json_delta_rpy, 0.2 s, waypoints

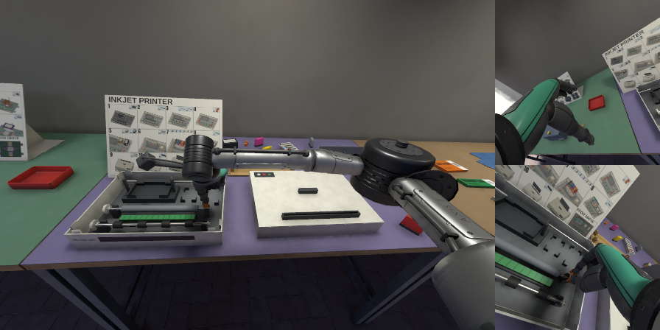R 543 -56 82, 1 3 -100, 95 -30 0, 0, tips 15 39 124, 16 55 125, 7 45 63, -10 42 56, -22 42 51. L 532 395 374, 34 1 -94, -94 -1 -34, 96, tips 15 12 123, 21 -106 124, 4 -106 125, -13 -107 122, -28 -104 102. Base. Camera 170 -30 439, 77 -30 -56, -32 -94 6

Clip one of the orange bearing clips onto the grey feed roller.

{"right": {"position": {"x": 0.4, "y": 0.0, "z": -3.2}, "rotation": {"roll": -0.2, "pitch": -0.4, "yaw": -0.2}, "thumb": {"thumb_x": 1.0, "thumb_y": 9.4, "thumb_z": -3.2}, "index": {"index_x": 1.9, "index_y": -9.2, "index_z": -3.1}, "middle": {"middle_x": 0.0, "middle_y": -0.6, "middle_z": 0.6}, "ring": {"ring_x": -0.5, "ring_y": -0.4, "ring_z": 0.5}, "little": {"little_x": 0.4, "little_y": 0.0, "little_z": 0.0}}, "left": {"position": {"x": 0.1, "y": 0.0, "z": -0.1}}, "base": {"forward": 0.0, "left": 0.1, "turn_left": 0.0}}
